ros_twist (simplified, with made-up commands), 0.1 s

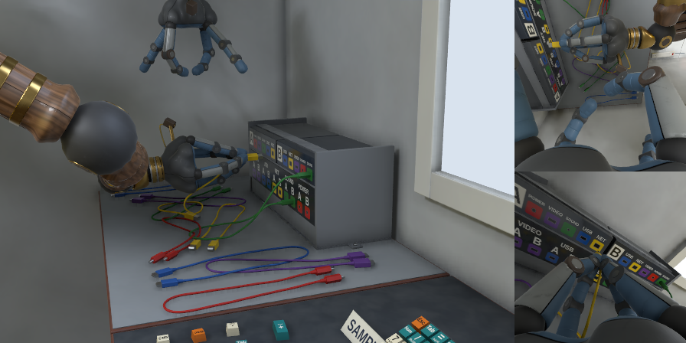R 769 153 950, 100 -1 8, 1 -98 -22, 0, tips 0 -7 180, 6 3 182, 0 11 180, -13 -3 180. L 674 207 1139, 0 0 -100, -76 -65 0, 23, tips 0 21 163, 146 0 157, 0 -21 162, -146 0 158. Base. Camera 459 -1056 1209, 27 93 -23, 96 -29 -3

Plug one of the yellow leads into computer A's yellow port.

right_twist: {linear: {x: -0.007, y: 0.000, z: 0.000}, angular: {x: 0.00, y: 0.00, z: 0.00}}
right_gripper: {position: 0.000}
right_thumb: {thumb_x: 0.000, thumb_y: 0.000, thumb_z: 0.000}
right_index: {index_x: 0.000, index_y: 0.000, index_z: 0.000}
right_middle: {middle_x: 0.000, middle_y: 0.000, middle_z: 0.000}
right_ring: {ring_x: 0.000, ring_y: 0.000, ring_z: 0.000}
left_twist: {linear: {x: 0.000, y: 0.000, z: 0.000}, angular: {x: 0.00, y: 0.00, z: 0.00}}
left_gripper: {position: 0.023}
left_thumb: {thumb_x: 0.000, thumb_y: 0.000, thumb_z: 0.000}
left_index: {index_x: 0.000, index_y: 0.000, index_z: 0.000}
left_middle: {middle_x: 0.000, middle_y: 0.000, middle_z: 0.000}
left_ring: {ring_x: 0.000, ring_y: 0.000, ring_z: 0.000}
cmd_vel: {linear: {x: -0.004, y: 0.001}, angular: {z: 0.00}}
